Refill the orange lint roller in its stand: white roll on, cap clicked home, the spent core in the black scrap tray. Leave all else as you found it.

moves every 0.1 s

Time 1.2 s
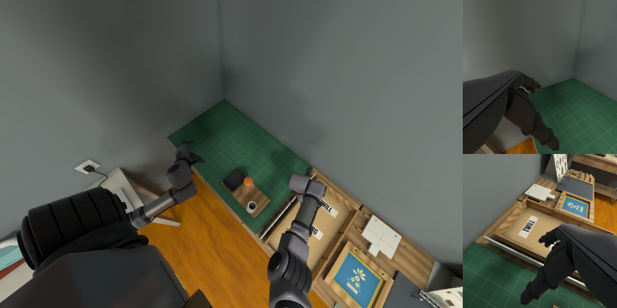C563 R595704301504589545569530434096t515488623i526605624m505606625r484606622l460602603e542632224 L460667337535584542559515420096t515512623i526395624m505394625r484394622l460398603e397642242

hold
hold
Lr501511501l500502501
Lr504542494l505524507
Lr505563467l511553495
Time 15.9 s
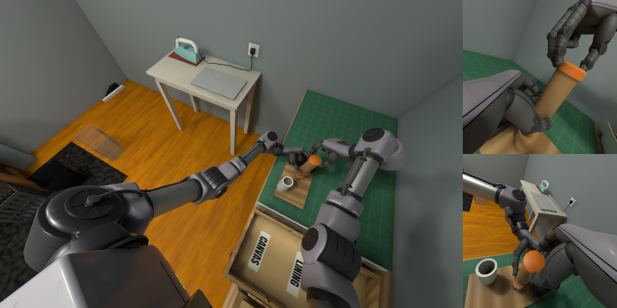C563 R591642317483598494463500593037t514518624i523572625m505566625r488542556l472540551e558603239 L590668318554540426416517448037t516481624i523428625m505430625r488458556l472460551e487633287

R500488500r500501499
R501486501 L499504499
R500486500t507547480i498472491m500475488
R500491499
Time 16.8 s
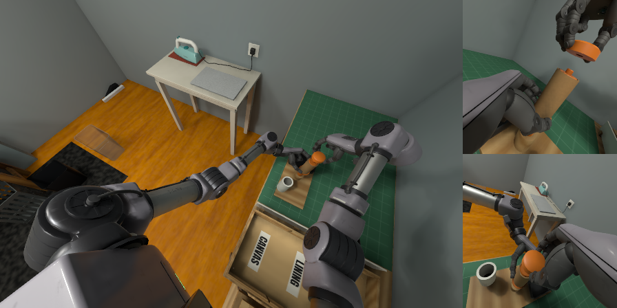C563 R591636317483598493463500593034t514519624i523572625m505565625r488543556l472540551e558601240 L589669318554540426416516448037t516481624i523428625m505430625r488458556l472460551e487633287

R507498490500504500500t507545482i498475492m500477490 Lt499491499i500504499m500505499r500499500
R514496480500508500500t507539487i498479494m500480492 L500500500t500497500i500501500m500502500
R521495468500512500500t506535489i498481495m500482493 L500499499t500501500i500499500m500499500r500501500
R524494463499514500500t504532491i498482495m500484493 L500498499r500501500
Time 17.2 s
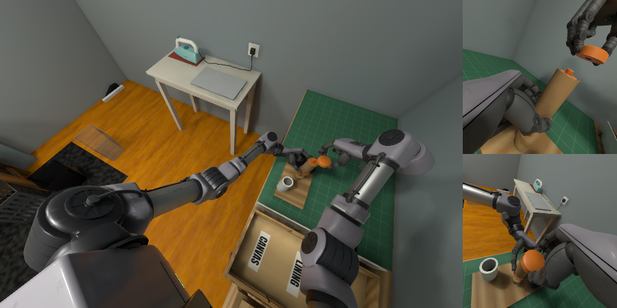C563 R596634310483598495472500596034t516519624i523572626m505565626r488543556l472540551e558608236 L589669318554540426416516448039t516482624i523427625m505430625r488458556l472460551e487633287

R527493459499516500500t503530492i499483496m500485494 L500497500t500501500i500499500m500499500
R528492458500517500500t502528493m500486495 L500496500501500500500i500499500m500499500
R528492458500517500500t502527493i499484496m500487495 L501491500503503504500t500503500i500497500m500497500
R528493458500517500500t502527494 L502485500504505509500t500506500i501493500m500491500r500501503l500501502
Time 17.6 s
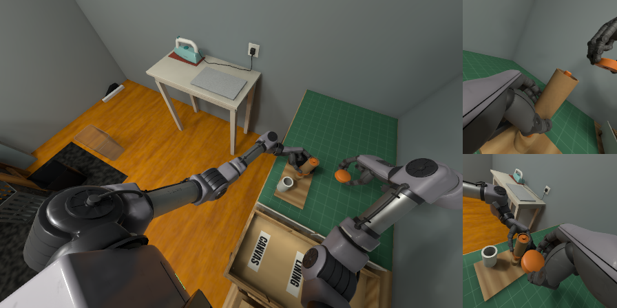C563 R607631293483598500496500600035t516518624i523572626m505564626r488543556l472540551e562619225 L589667317552542426415515449042t515484624i523425625m505428625r488458556l472460551e487633287

R528493460499515500500t502526494i499485497 L504476500507508513500t500506500i501493500m500491500r500501505l500501504
R525493464499514500500t501526494m500488495 L504473500508509515500t500503500m500493500r500501505l501502505
R520494471500511500500 L503476500507508513500r500501506l500501505
R513496481500508500500i499486496 L502484501505505510500t500499500i500499500l500501504
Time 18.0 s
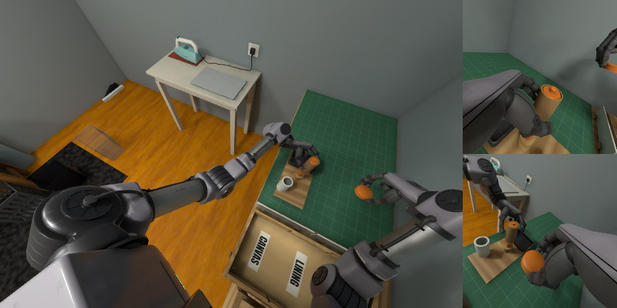C563 R617628278483599503516500599035t516518624i523572626m505564626r488543556l472540551e568624215 L590658317535557426409503460056t515489624i524419625m505418625r489460562l473462557e493628287

R506499490t502525494 L500491500503503506500r500500503
L500495500
R500500500 L500498500500501501500r500500501l500500501
R500500500
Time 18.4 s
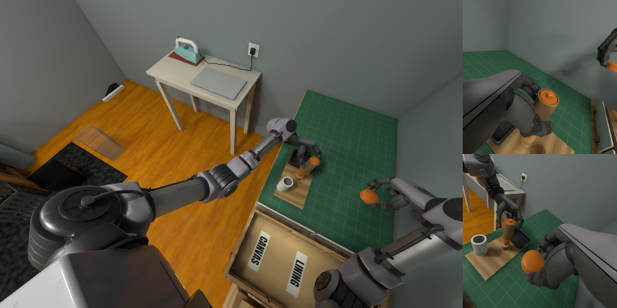C563 R619628276483599503519500598035t515518624i523571625m505564626r488543556l472540551e569625213 L590655317529561426407499462055t515488624i524418625m505418625r489460565l473463559e495626287

hold
hold
L500501499501500500500t500498500i500502500m500502500
Lt500495500i500505500m500505500
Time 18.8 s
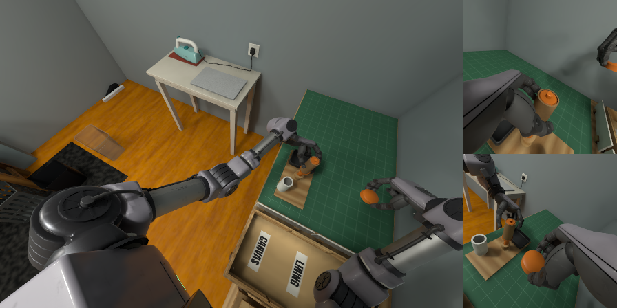C563 R619628276483599503519500598035t515518624i523571625m505564626r488543556l472540551e569625213 L590655317529561427407499463054t515488624i524419625m505418625r489460566l473463560e495626287

Lm500505500
L500499500t499495500i500505500m500505500
Lt499496500i500505500m500505500
Lt500496500i500505500m500505500
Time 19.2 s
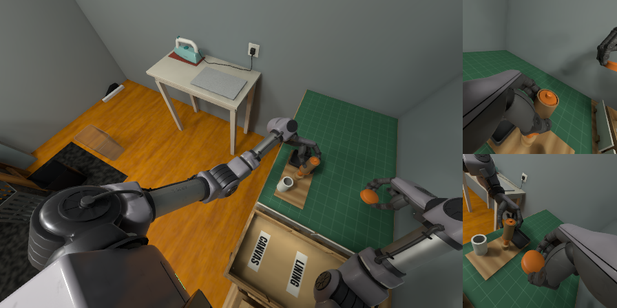C563 R619628276483599503519500598035t515518624i523571625m505564626r488543556l472540551e569625213 L590655317529562427407499463042t515482624i523425625m505425625r489460566l473463560e495626287

Lt500496500i500505500m500505500
Lt500499500i500501500m500501500
Lt501495499i500502499m500502499r500500499l500500499
Rt501525495i499487497 Lt501494499r500500497l500500497
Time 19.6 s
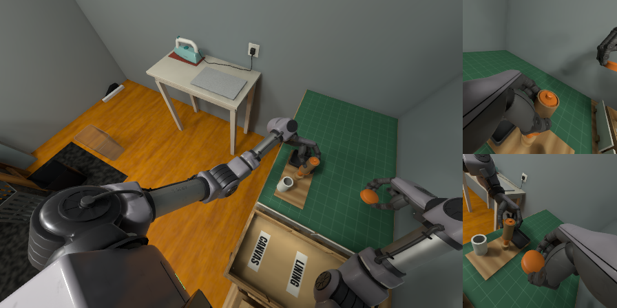C563 R619628276483599503519500598035t515518624i523571625m505564626r488543556l472540551e569625213 L590655317529562427407499463039t515481624i523427625m505427625r489460565l473463559e495626287

Lt501493499i500503499m500503499
Lt500494499r500500497l500500497
L500498500r500500497l500500498
L500489500l500499498
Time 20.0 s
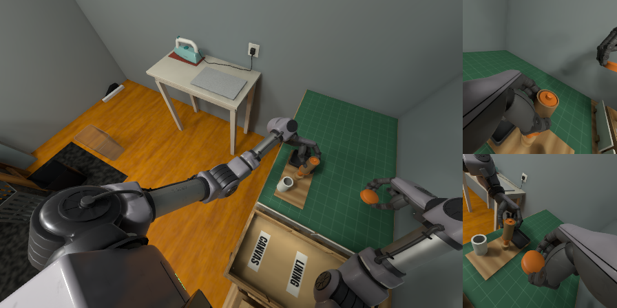C563 R619628276483599503519500598035t515517625i523571625m505564626r488543556l472540551e569625213 L590655317529562427407499463038t515481624i523427625m505427625r489460561l473463555e495626287

L500477500
L500464500i500503500r500499499l500499499
L500452500
L500446500
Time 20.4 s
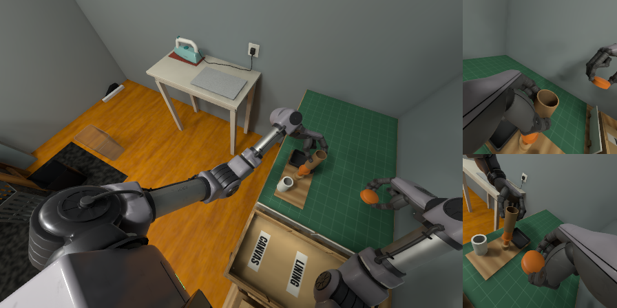C563 R619628276483599503519500598035t515517625i523571625m505564626r488543556l472540551e569625213 L590639317529562427407499462038t515481624i523427625m505427625r488459560l473461554e497625287

L501446501500499500500
L502456509500493500500
L503469518500485500500
L503488525499479501500
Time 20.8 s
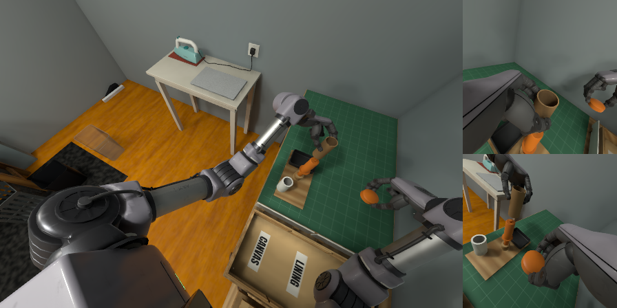C563 R619628276483599503519500598035t515517625i523571625m505564626r488543556l472540551e569625213 L591622322539562432414499450038t515481624i523427625m505427625r488459560l473461554e499622288

L504500530499474500500
L505510532500472500500
L506516532500472500500
L506525527500474500500
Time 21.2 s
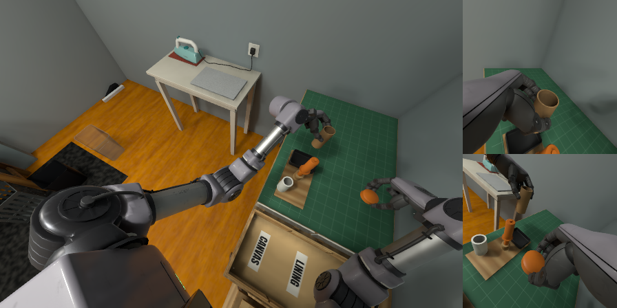C563 R619628276483599503519500598035t515517625i523571625m505564626r488543556l472540551e569625213 L594626336561562451439498421038t515481624i523427625m505427625r488459560l473461554e498625284

L505535522500477500500
L503546513501485501500
L502554508
L501558504
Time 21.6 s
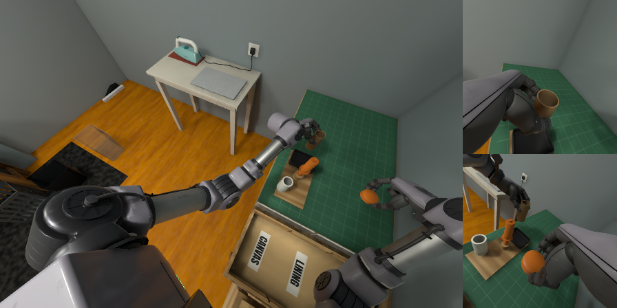C563 R619628276483599503519500598035t515517625i523571625m505564626r488543556l472540551e569625213 L596645342568562462453498412038t515481624i523427625m505427625r488459560l473461554e497629279

L500559502
L500558499
L500557499
L499548500
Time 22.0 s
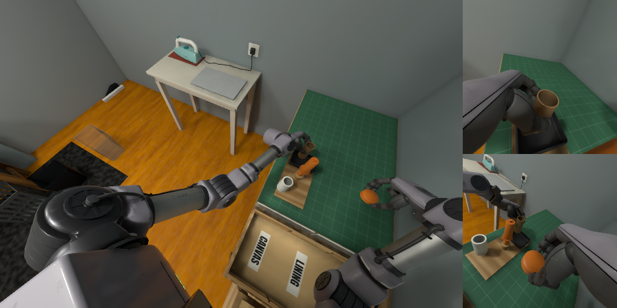C563 R619628276483599503519500598035t515517625i523571625m505564626r488543556l472540551e569625213 L596668342568562462453498412038t515481624i523427625m505427625r488459560l473461554e495631280

L499541500
L499528500
L500517500500500500500
L501508500
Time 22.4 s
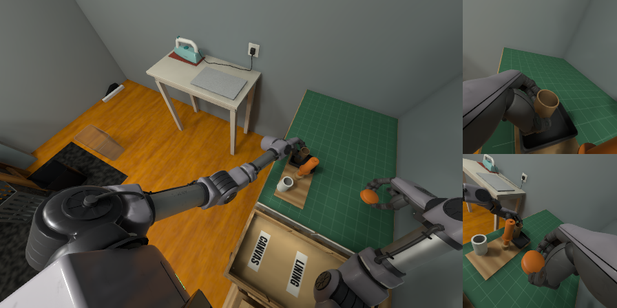C563 R619628276483599503519500598035t515517625i523571625m505564626r488543556l472540551e569625213 L595679342569562462453498412038t515481624i523427625m505427625r488459560l473461554e495629282

L501504500
hold
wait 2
Lt500497500i500502500m500502500
L500499500t499500500i500501500m500501500
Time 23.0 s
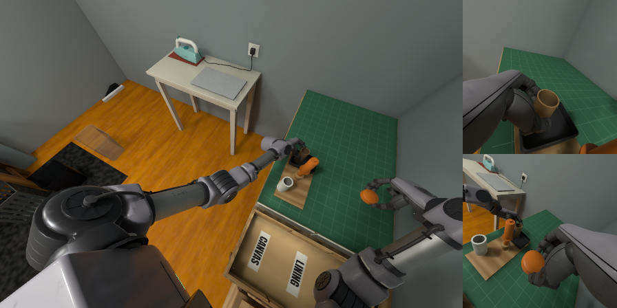C563 R619628276483599503519500598035t515517625i523571625m505564626r488543556l472540551e569625213 L596679342569562462453498412039t515481624i523427625m505427625r488459560l473461554e495629283

L499498500t500501500i500499500m500499500
L499496500
L500489500t500501500i500498500m500498500
L500479500i500498500
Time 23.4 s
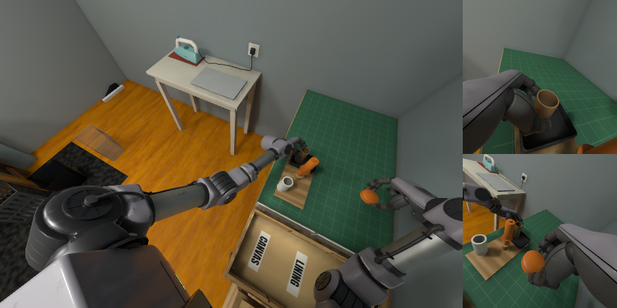C563 R619628276483599503519500598035t515517625i523571625m505564626r488543556l472540551e569625213 L595676342568562462453498412042t515483624i523426625m505425625r488459560l473461554e495629282

L500465501t500505500i500495500m500495500
L499455501t500508500i501492500m500491500r500501503l500501503
L498450501t500510500i501489500m500489500r500501505l500501504
L497447500500501500500t500510500i501489500m500489500l500501504
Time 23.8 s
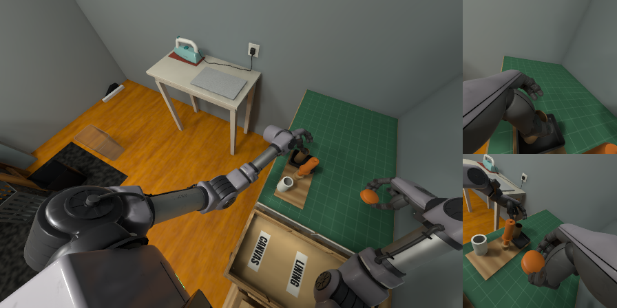C563 R619628276483599503519500598035t515517625i523571625m505564626r488543556l472540551e569625213 L595658342569562463453498412061t515492624i524415626m505415625r489460564l473462557e494631279

L492452496500504500500r500500503
L486460490500508500500m500497500
L480475483501516500500r500500501l500500501
L477487478502524501500
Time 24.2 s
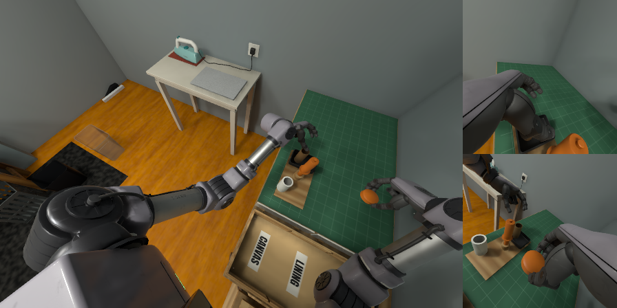C563 R619628276483599503519500598035t515517625i523571625m505564626r488543556l472540551e569625213 L588644337562563453440499420071t514497624i524410625m505410625r489460566l473463559e492633279

L473494474502528501500
L472496472502528501500
L473499472502529501500
L476501474502529501500
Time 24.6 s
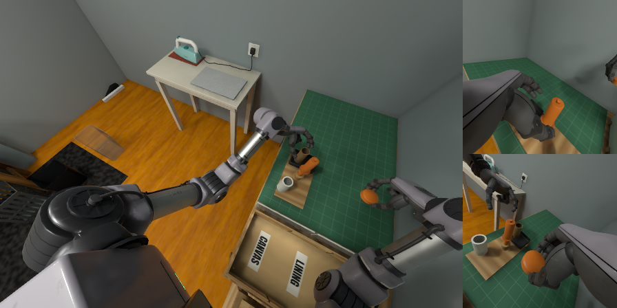C563 R619628275483599503519500598035t515517625i523571625m505564626r488543556l472540551e569625213 L576642325538566436414500449072t514497624i524410625m505410625r489460566l473463560e486635284

L479503479501528501500
L482508481501526501500
L482521481501520500500
L482534481500511500500
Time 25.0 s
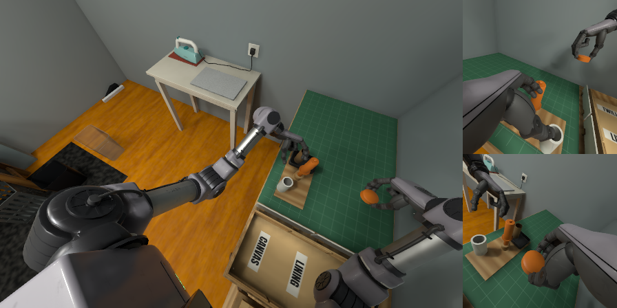C563 R619628276483599503519500598035t515517625i523571625m505564626r488543556l472540551e569625213 L568648316517568429403501477072t514497624i524410625m505410625r489460566l473463560e484634288

L485546485
L493547493500501500500
Rt503525494 L499540499
L500530500
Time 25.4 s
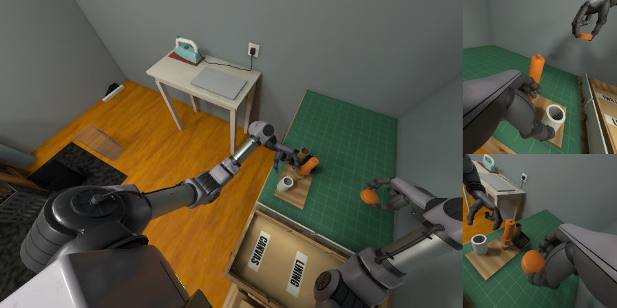C563 R619628276483599503519500598035t515517625i523571625m505564626r488543556l472540551e569625213 L565665314515568428402500479072t514497624i524410625m505410625r489460566l473463560e480638284

L500520500
L500512500
L500505501
L500502500
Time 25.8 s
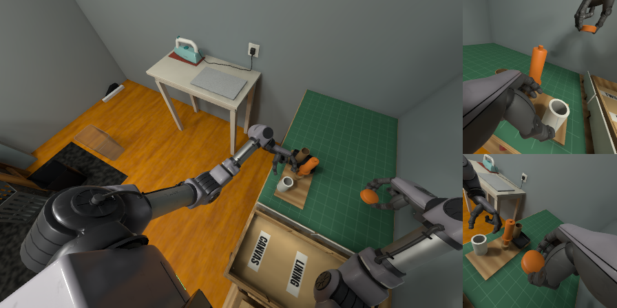C563 R619628276483599503519500598035t515518625i523571625m505564626r488543556l472540551e569625213 L565670314515568428402500479072t514497624i524410625m505410625r489460566l473463560e480638284

hold
hold
hold
L502507493t501498500i500501500m500502500
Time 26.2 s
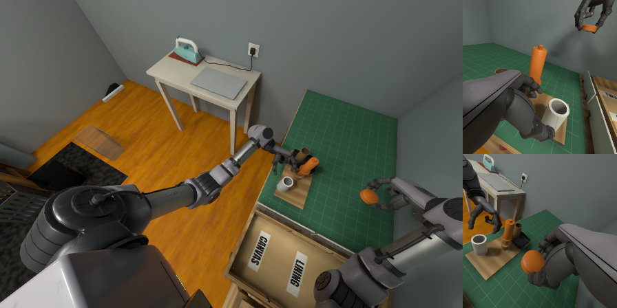C563 R619628276483599503519500598035t515518625i523571625m505564626r488543556l472540551e569625213 L565670313515568428402500479072t514497624i524410625m505410625r489460566l473463560e480639284

L503514485t501495500i500505500m500505500
L504520478t500495500
L505520477t500495500i500505500m500505500
L504517482t500495500i500505500m500505500
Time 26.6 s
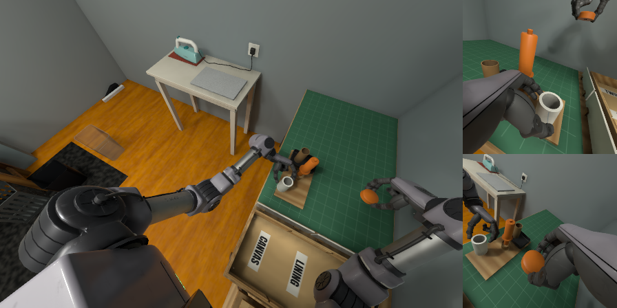C563 R619628276483599503519500598035t515518625i523571625m505564626r488543556l472540551e569625213 L567678305515568428402500479060t515491624i524416625m505416626r489460566l473463560e480641278

L503512488t500495500i500505500m500505500
L501506494t500495500i500505500m500505500
L501502497t500496500i500505500m500505500
Lt500496500i500505500m500505500
